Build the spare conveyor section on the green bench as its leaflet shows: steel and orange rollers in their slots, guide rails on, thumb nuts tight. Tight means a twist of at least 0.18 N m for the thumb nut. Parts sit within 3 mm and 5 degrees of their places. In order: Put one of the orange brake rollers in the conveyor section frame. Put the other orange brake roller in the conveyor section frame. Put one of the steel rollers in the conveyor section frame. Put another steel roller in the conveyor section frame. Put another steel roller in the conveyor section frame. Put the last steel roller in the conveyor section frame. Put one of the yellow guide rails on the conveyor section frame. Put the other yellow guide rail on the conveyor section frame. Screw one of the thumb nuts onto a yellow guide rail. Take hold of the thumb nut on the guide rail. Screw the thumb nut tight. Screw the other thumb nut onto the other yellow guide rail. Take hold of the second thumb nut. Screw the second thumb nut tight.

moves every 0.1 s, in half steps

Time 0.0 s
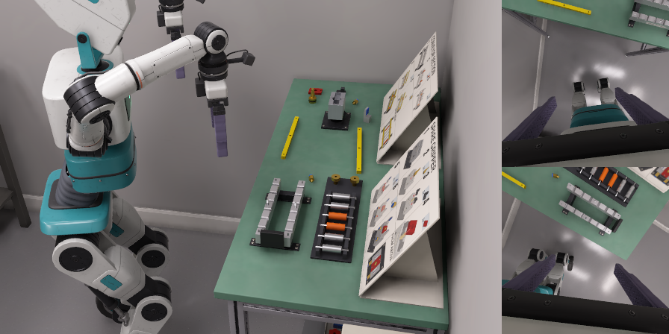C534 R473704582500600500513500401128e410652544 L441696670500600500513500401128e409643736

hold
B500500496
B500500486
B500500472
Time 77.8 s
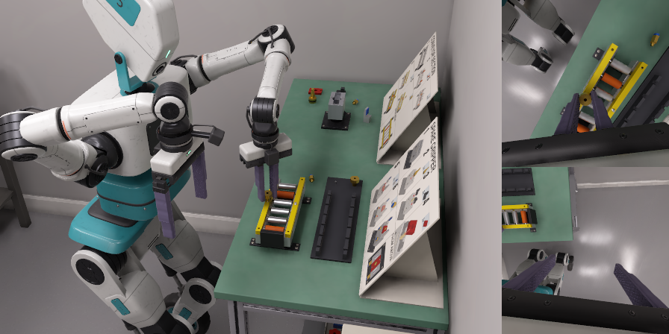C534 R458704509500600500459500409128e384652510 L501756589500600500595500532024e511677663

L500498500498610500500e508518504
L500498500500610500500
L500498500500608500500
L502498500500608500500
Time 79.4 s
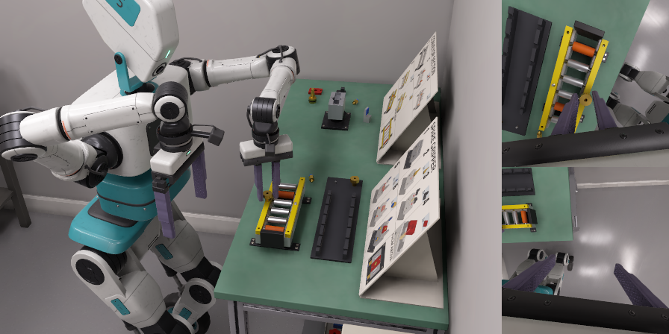C534 R457704509500600500459500409128e384652510 L501756589500600500402500481033e516693663

L500498500500520500500
hold
L498500500500500500500
hold
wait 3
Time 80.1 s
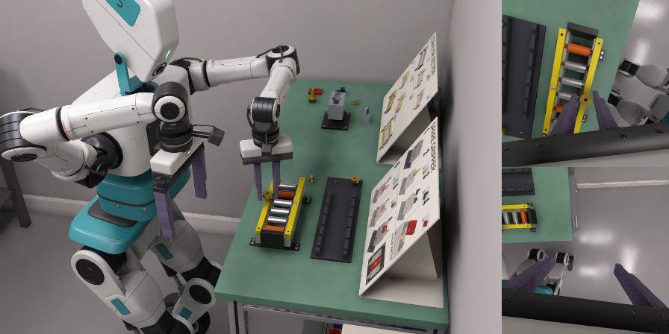C534 R457704509500600500459500409128e384652510 L501756589500600500401500484032e516693663

L500502500500454500500
L500502500500408500500
L500500500500392500500e496482500
L500500500500390500500
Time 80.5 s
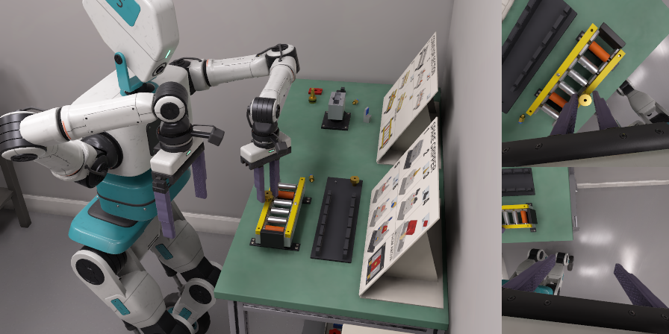C534 R457704509500600500459500409128e384652510 L501756589500600500424500435032e516691663

L500498500500390500500
L500500502500392502500
L500500500500392500500
L500500500500390500500e494478498
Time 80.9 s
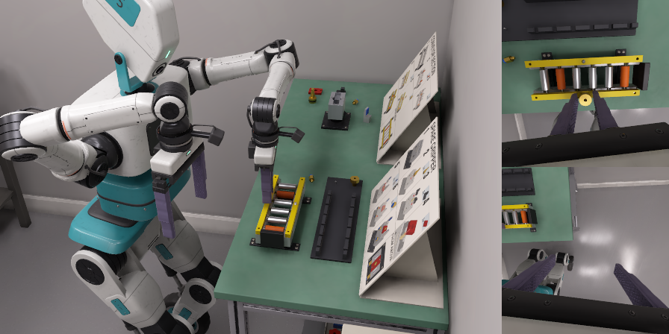C534 R458704509500600500459500409128e384652510 L501756589500600500498500400032e515688663

L500500500500390500500
L500498500500392500500
L500500500500392500500
L500500500500392500500
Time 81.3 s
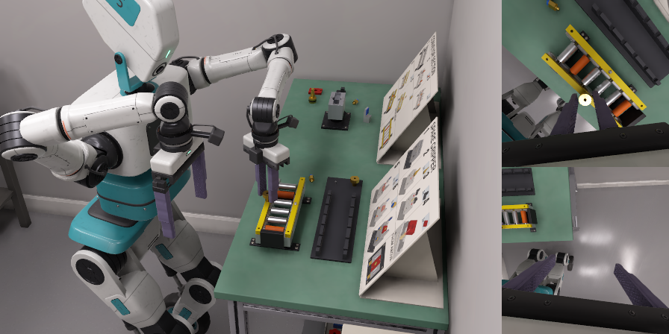C534 R458704509500600500459500409128e384652510 L501756589500600500573500431032e514684663

L500500500500392500500e492476502
L500500500500390500500
L500500498498390500500
L500500500500392500500
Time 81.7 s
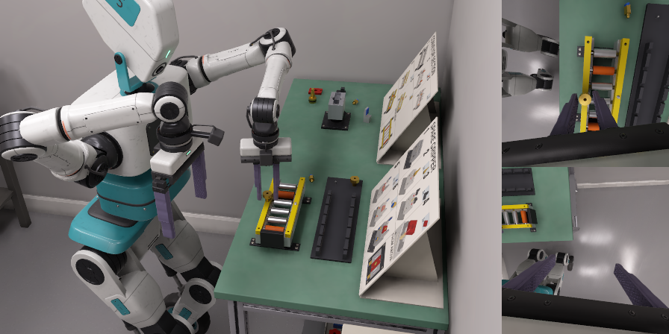C534 R457704509500600500459500409128e384652510 L501756589500600500600500498032e512679663

L500500502500392500500
L500498500500390500500e488474498
L500500500500390500500
L500500498500392500500
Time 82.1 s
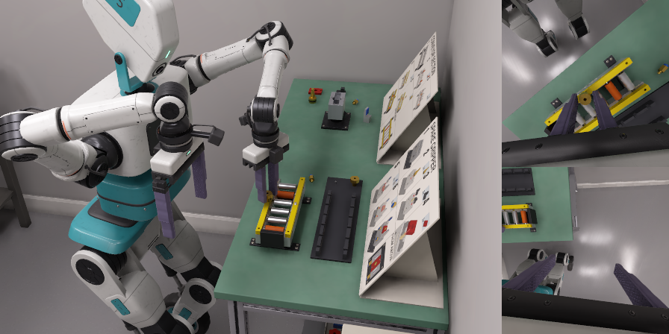C534 R457704509500600500459500409128e384652510 L501756589500600500561500579032e510674663

L500500500500392500500
L500500500500392500500e484470496
L500500500500392500500
L500498500500390500468
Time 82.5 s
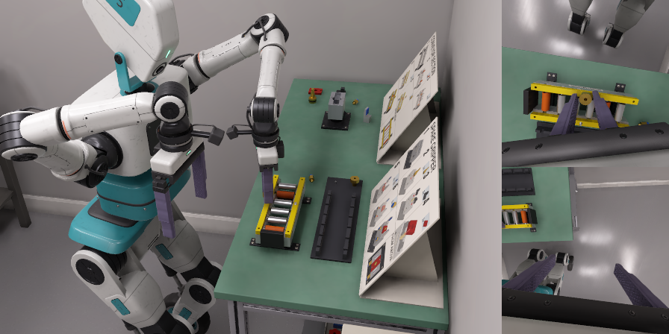C534 R457704509500600500459500409128e384652510 L501756589500600500482500598032e507668661

L500500500500390500500
L500500500500406500500
L500500500500484500500
L500500498500568500500
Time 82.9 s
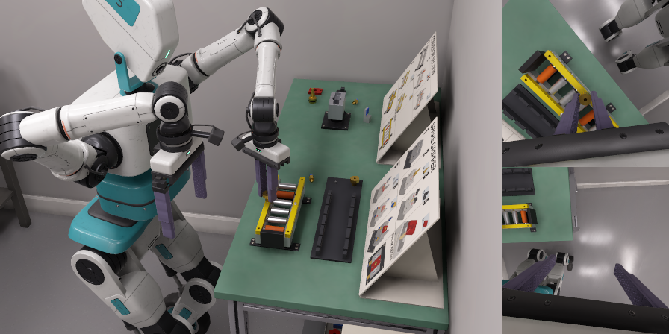C534 R457704509500600500459500409128e384652510 L501756589500600499434501575025e504664661

L500500498500604500500e518526508
L500500500500610500500
L500500500500610500500
L500500500500608500500
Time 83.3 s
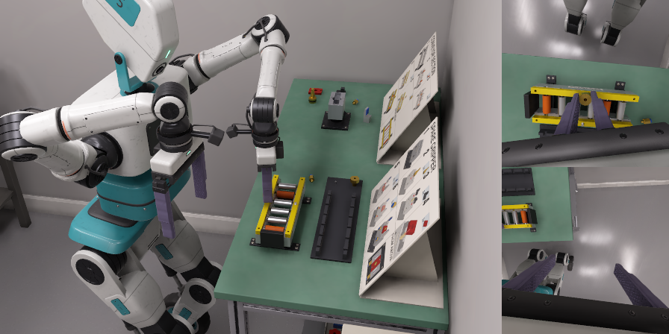C534 R457704509500600500459500409128e384652510 L501756589500600500510500600025e508670662

L500498500500608500500
L500498500500610500500e512522504
L500498500500610500500
L500498500500608500500
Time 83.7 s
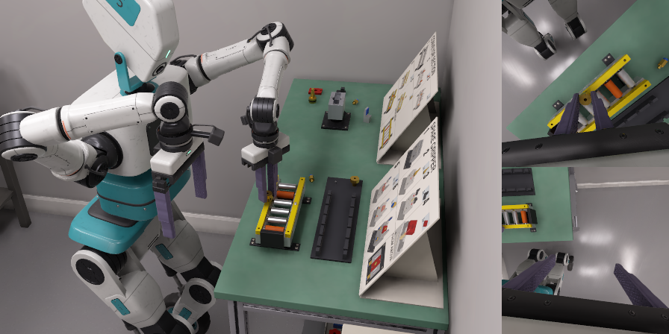C534 R458704509500600500459500409128e384652510 L501756589500600500580500559025e511676663

L500498500500608500500
L500498500500608500500e506516502
L500498500500610500500
L500498500500610500500
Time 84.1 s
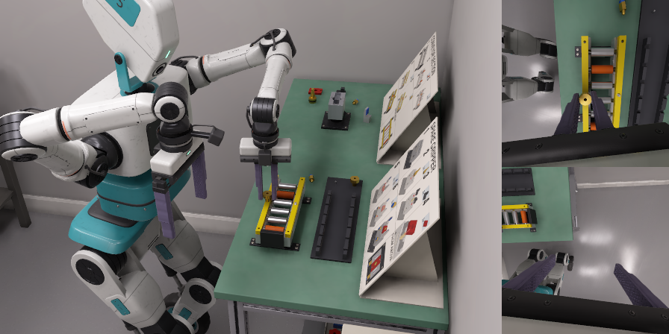C534 R457704509500600500459500409128e384652510 L501756589500600500598500480025e513681663

L502498500500608500500
L502498500500608500500
L502498500500610500500e504512500
L502498500500610500500
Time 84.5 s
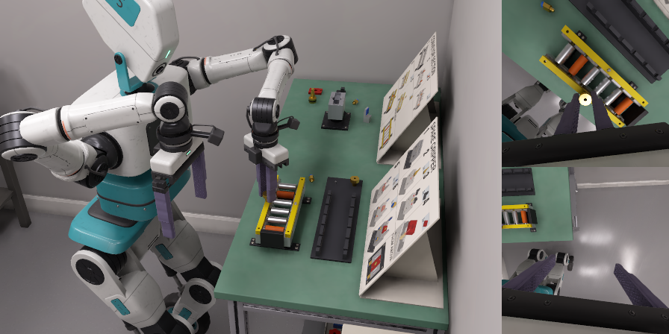C534 R457704509500600500459500409128e384652510 L501756589500600500560500420025e514685663

L502498500500608500500
L502498500498608500500
L502498500498610500500
L502498498500610500500
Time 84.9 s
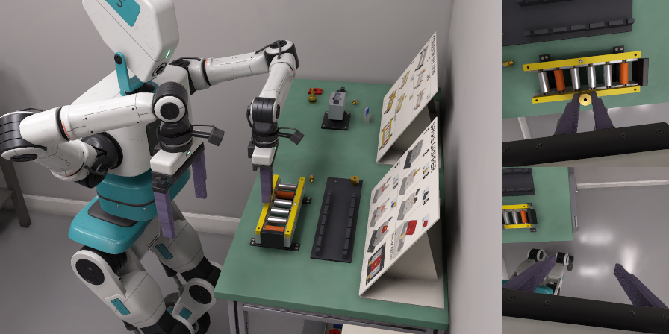C534 R457704509500600500459500409128e384652510 L501756589499600500470500404025e516689663

L502498498500608500500e502510498
L502498498498608500510
L502498498498610500507
L502498498498594500500
